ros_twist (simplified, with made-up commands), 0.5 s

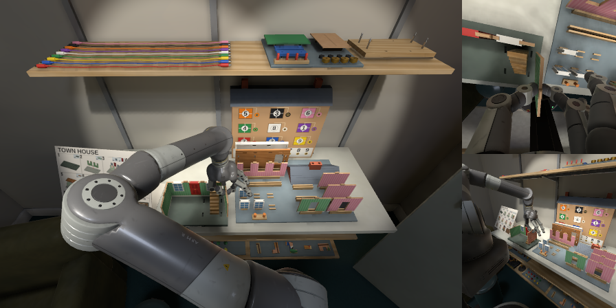R 529 -3 162, -1 -8 -100, -16 -98 9, 0, tips 0 -12 175, 30 95 176, 0 11 177, -30 94 176. Base. Camera 18 133 889, 68 -21 -70, -30 -96 0

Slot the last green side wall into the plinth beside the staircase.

twist: {linear: {x: -0.007, y: 0.042, z: -0.044}, angular: {x: -0.03, y: 0.01, z: -0.23}}
gripper: {position: 0.000}
thumb: {thumb_x: 0.000, thumb_y: 0.000, thumb_z: 0.000}
index: {index_x: 0.000, index_y: 0.000, index_z: 0.000}
middle: {middle_x: 0.000, middle_y: 0.000, middle_z: 0.000}
ring: {ring_x: 0.000, ring_y: 0.000, ring_z: 0.000}
cmd_vel: {linear: {x: 0.000, y: 0.000}, angular: {z: 0.000}}
